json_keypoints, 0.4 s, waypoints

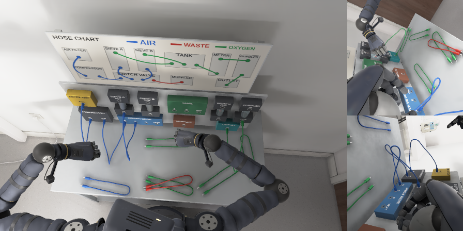R 492 -168 278, 61 6 -79, -11 99 0, 0, tips 16 40 122, 18 51 123, 6 44 73, -10 40 65, -22 39 58. L 406 226 372, 41 -7 -91, 17 99 0, 19, tips 15 -23 124, 15 -71 125, 6 -43 74, -10 -40 66, -21 -39 59. Base. Camera 69 -112 1442, 42 -2 -91, -5 -100 -1
{"right": {"points": [418.6, -175.9, 373.3, 492.8, -178.1, 278.4, 490.6, -158.3, 278.4], "thumb": [15.8, 39.8, 122.4], "index": [17.7, 51.1, 123.2], "middle": [5.9, 43.6, 73.0], "ring": [-9.7, 40.0, 64.7], "little": [-21.5, 39.2, 58.5]}, "left": {"points": [356.8, 235.3, 480.7, 409.4, 245.7, 371.6, 402.8, 207.2, 371.7], "thumb": [15.0, -23.0, 123.9], "index": [15.0, -70.9, 125.5], "middle": [6.1, -43.2, 74.1], "ring": [-9.9, -39.8, 65.6], "little": [-21.0, -38.9, 59.1]}, "base": [0.0, 0.0, 0.000]}

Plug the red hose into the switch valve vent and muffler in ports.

{"right": {"points": [435.8, -135.1, 263.4, 523.9, -150.0, 182.6, 526.0, -130.2, 183.7], "thumb": [15.2, 38.4, 123.4], "index": [16.0, 55.3, 124.7], "middle": [5.9, 43.6, 72.0], "ring": [-9.6, 40.5, 63.7], "little": [-20.6, 39.2, 57.8]}, "left": {"points": [356.6, 235.2, 480.8, 409.2, 245.5, 371.7, 402.6, 207.0, 371.9], "thumb": [15.6, -22.4, 123.8], "index": [14.8, -70.5, 125.4], "middle": [6.0, -43.4, 74.5], "ring": [-10.0, -39.9, 65.5], "little": [-21.3, -39.1, 58.9]}}
